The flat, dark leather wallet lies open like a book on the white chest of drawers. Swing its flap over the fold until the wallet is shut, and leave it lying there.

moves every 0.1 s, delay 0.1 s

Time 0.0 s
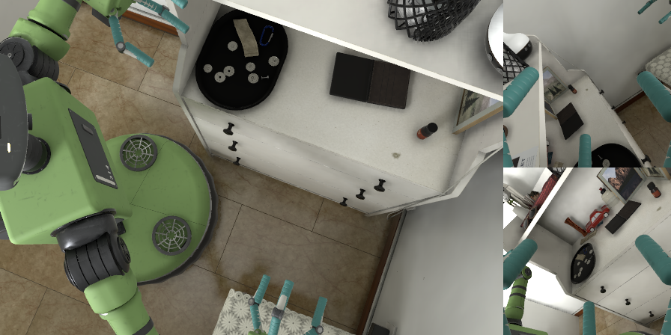C581 R515675233535512593588529463102e456726176 L468646326581520445443504418102e416687403

hold
R504504505502498499500
R510510514505496498500
R518519526508493497500
R526527538511490496500
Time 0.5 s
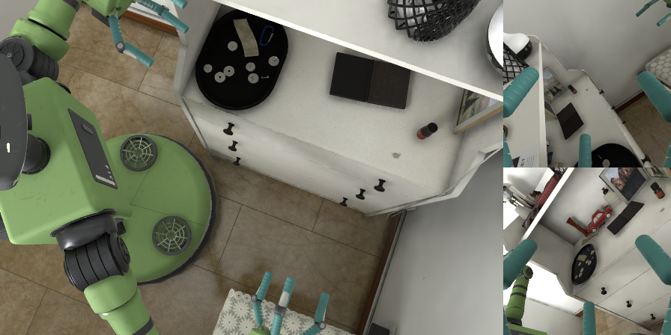C581 R517677236532508595590529467102e456728177 L468646326581520445443504418102e416687403

R531533546510490496500
R533536551508490497500
R532536554504493499500
R531536556500495500500
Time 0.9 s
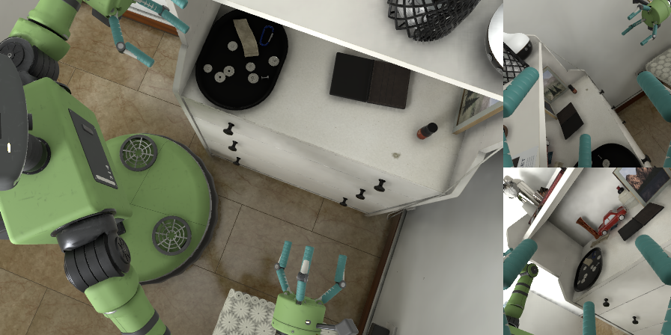C581 R527688252521497598594529481102e462732182 L468646326581520445444504418102e416687403

R529535558496497502500
R529535559492499503500
R527533560489501504500
R526532561486503505500
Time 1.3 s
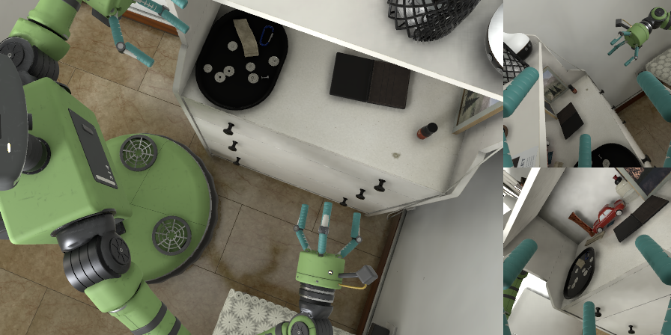C581 R536698269518502598594530483102e468730186 L468646326581520446444504418102e416687403

R524530562484505506500e535489528
R522529563482506507500
R521527565481508507500
R519525566480509507500
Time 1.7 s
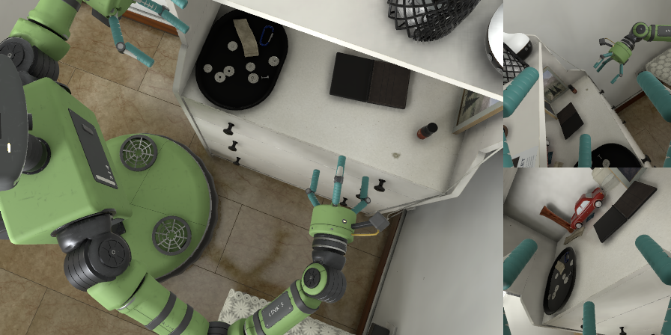C581 R544709292521523595590532472102e483726198 L468646326581520445444504418102e416687403

R518523567479510507500
R517521567479511507500
R516519567479513507500
R515518567479514507500
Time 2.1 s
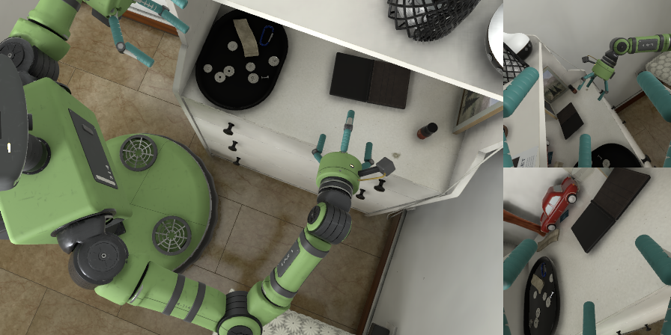C581 R549717314528546584584530456102e494721216 L468646326581520446444504418102e416687403

R514516565479514506500
R512514561481513506500
R510512553484512505500
R508509543487510504500
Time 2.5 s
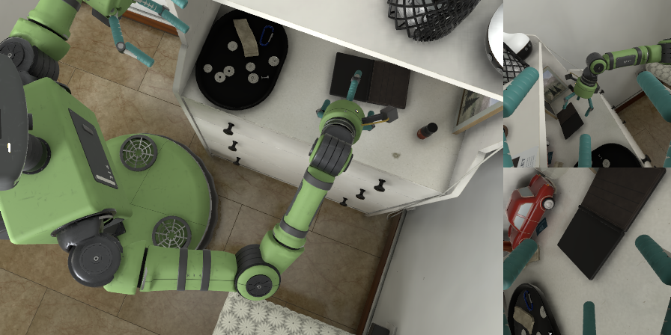C581 R552721332534563570576525440102e500714235 L468646326581520446444504418102e416687403

R505506529491508502500
R503503516
hold
hold
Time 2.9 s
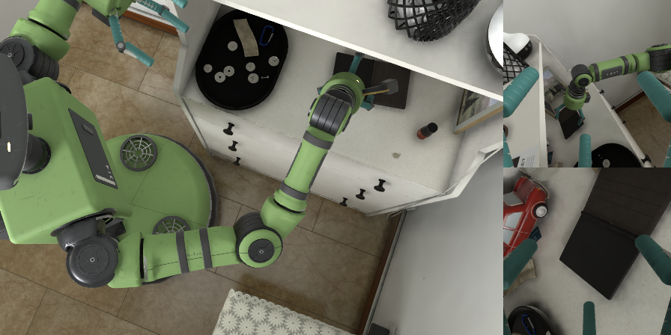C581 R554724342537571560571520432102e500708251 L468646326581520445444504418102e416687403

hold
hold
R500509511
R500517520499500500500
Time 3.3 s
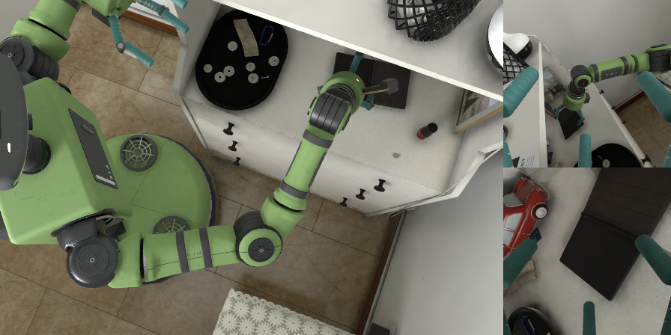C581 R554724342538571560570521432102e500708251 L468646326581520445443504418102e416687403

R500524521
R501523515
R503518506500501499500
R504512501
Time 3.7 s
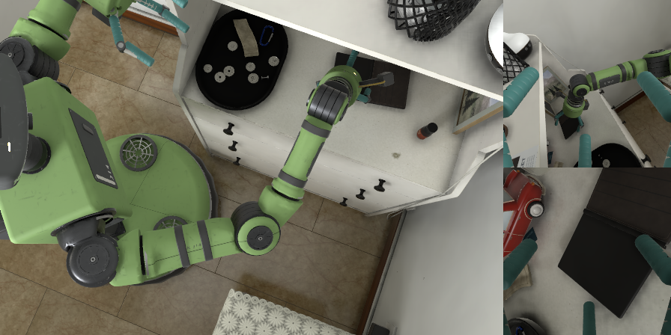C581 R554731348538571559570520432102e499711256 L468646326581520445443504418102e416687403

R506508499501500501500
R507505499501500503500
R507506499501500506500
R507506498501500509500
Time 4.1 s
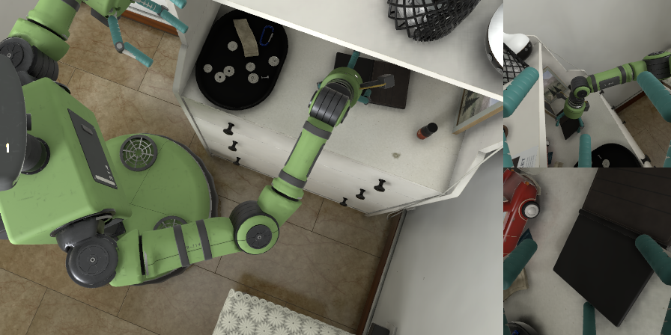C581 R555733348536572560570523432102e498711257 L468645326581520445443504418102e416687403

R505505498501500509500
R504502498502500508496
R502498498504501510500
R503495497507501513490
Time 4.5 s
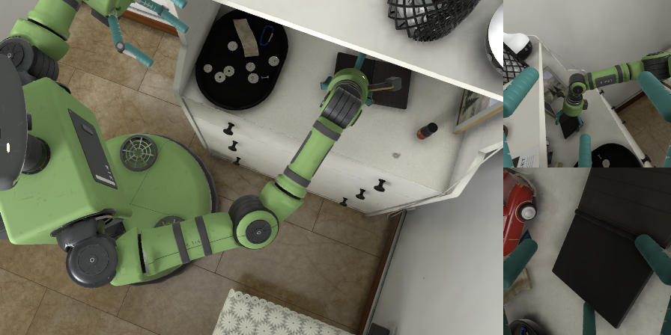C581 R556733348529573562567530433100e498709260 L468645326581520445443504418102e416687403

R504493496510501516500
R505493495512501516493
R505493494513501516500
R505493494514502516491
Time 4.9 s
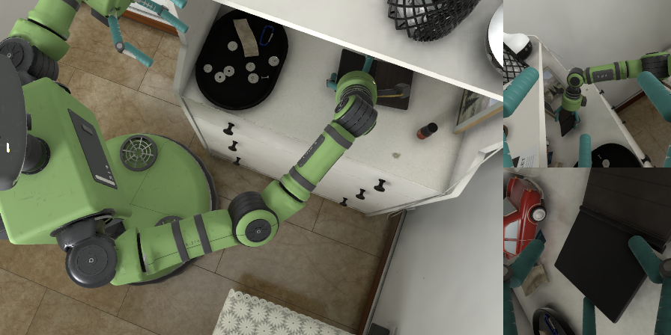C581 R557729347519570568561546436091e498707261 L468646326581520445443504418102e416687403

R505493494514503516500
R505494494514504515490
R505493494513504514500
R505494493512504514490
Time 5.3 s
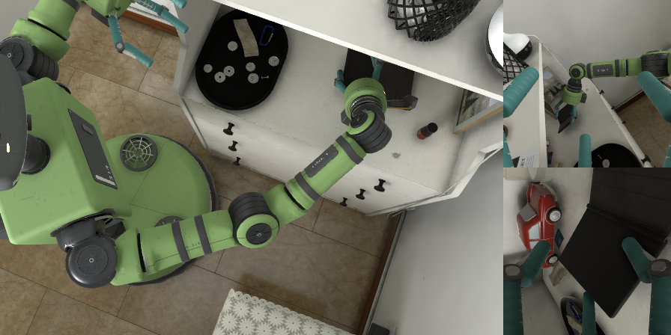C581 R559726345510561578551565443079e498707260 L468645326581520445443504418102e416687403

R505493493512505513490
R505493493512505512490
R505493494511506510500
R505493494511506509490
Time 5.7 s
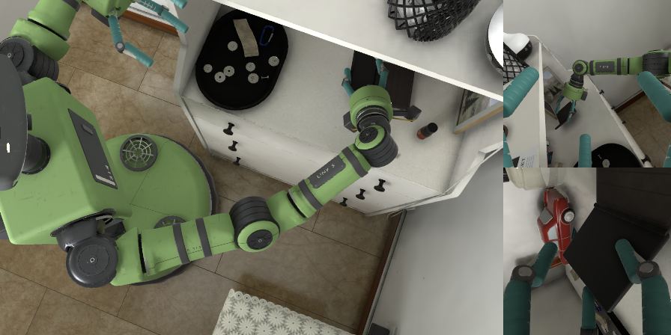C581 R560722343507550586537579451066e499709258 L468646326581520445443504418102e416687403

R506492495510507507490
R506492495510506505482
R507492496509506502500
R508493496509506500490
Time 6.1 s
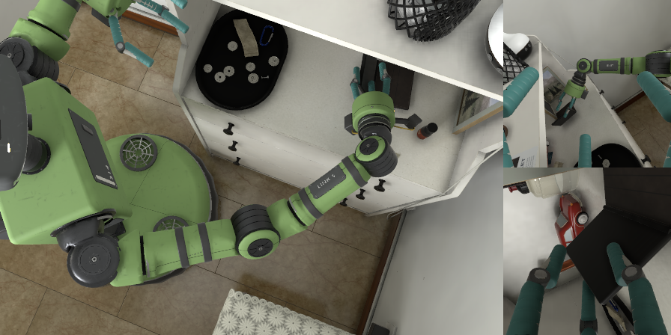C581 R562719341510542590530585457046e499712255 L468646326581520445443504418102e416687403

R510493497507505500490
R513492496505504500490
R517493493502504498500
R521495491500505494504
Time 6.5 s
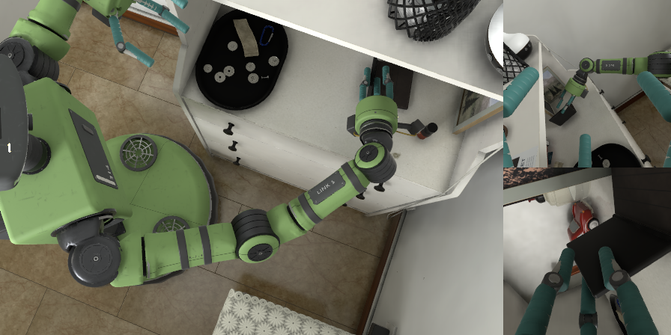C581 R566717340516535592528588462030e499714253 L468646326581520445443504418102e416687403

R524497488498507489500
R526501487496507485500
R531506488494507483500
R534512491492506483500
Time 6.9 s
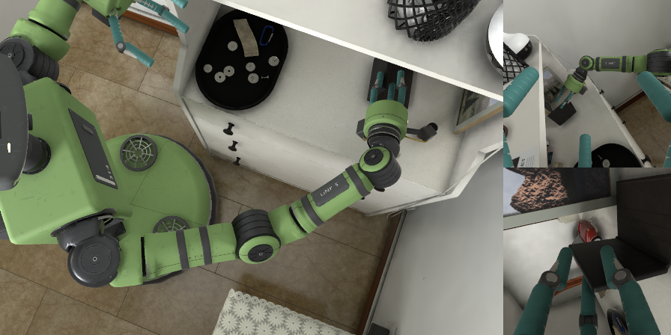C581 R574717336527535590537582457034e499712252 L468646326581520445443504418102e416687403

R527516493489505484500
R516519494486504486508
R506519499484504487500
R500519505485504488528
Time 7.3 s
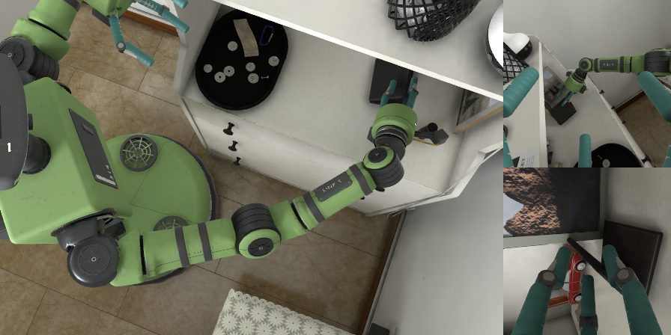C581 R582722334538541583548568444042e499711254 L468646326581520445443504418102e416687403

R496518513487503488500
R494517515491502489539
R493511504495501492500
R493504489e499517481
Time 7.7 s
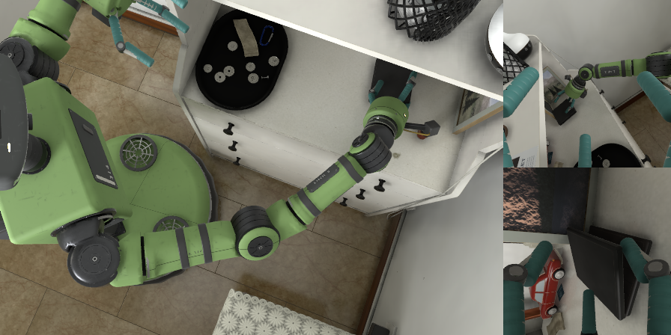C581 R580728338546545576554554435091e498714253 L468646326581520445443504418102e416687403

R493495473
R493485464500500500510
R492476459
R492472458
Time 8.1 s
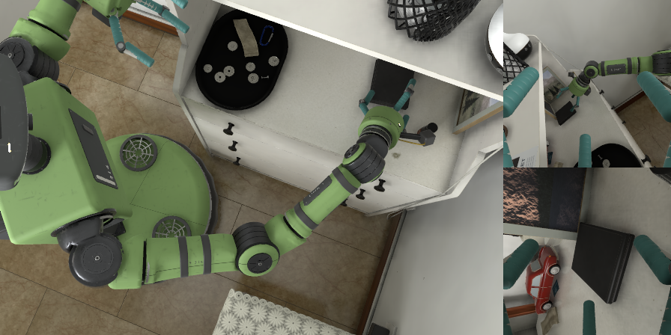C581 R578724328547545576554553435102e499718243 L468646326581520445443504418102e416687403

R492472461
R493476468500499500500
R495484479
R498492490
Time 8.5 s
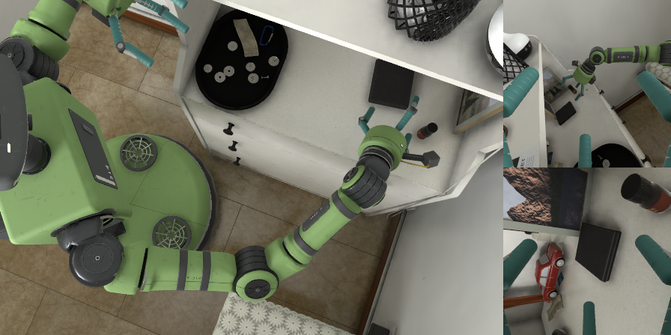C581 R576717318547545576554553435102e499717234 L468646326581520445443504418102e416687403

hold
hold
hold
hold
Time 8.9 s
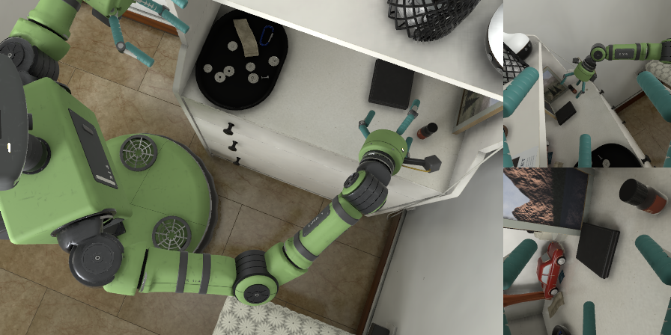C581 R576716316546545576555553435102e499717232 L468646326581520445443504418102e416687403

hold
hold
R500500500
hold
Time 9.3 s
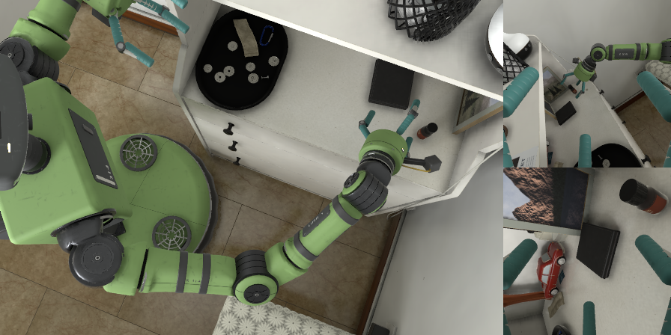C581 R576716316546545576555553435102e499717232 L468646326581520445443504418102e416687403

hold
hold
hold
hold
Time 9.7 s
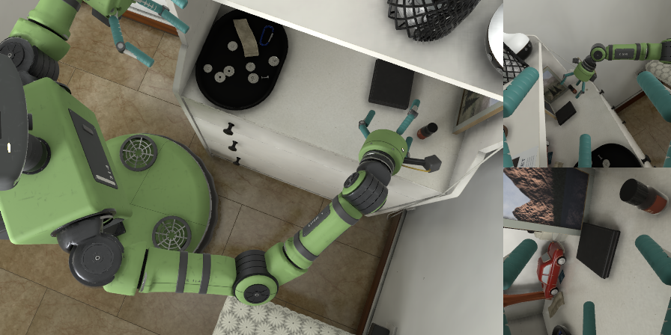C581 R576716316546545576555553435102e499717232 L468646326581520445443504418102e416687403

hold
hold
hold
hold
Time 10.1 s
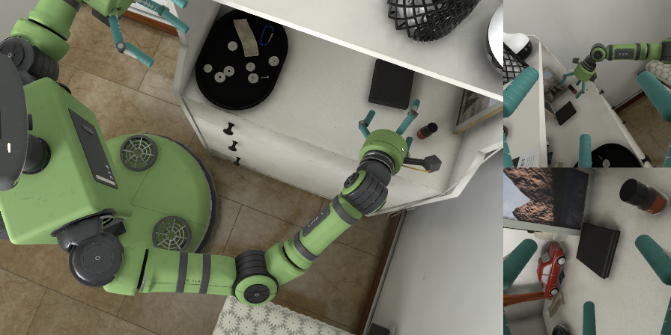C581 R576716316546545576555553435102e499717232 L468646326581520445443504418102e416687403

done
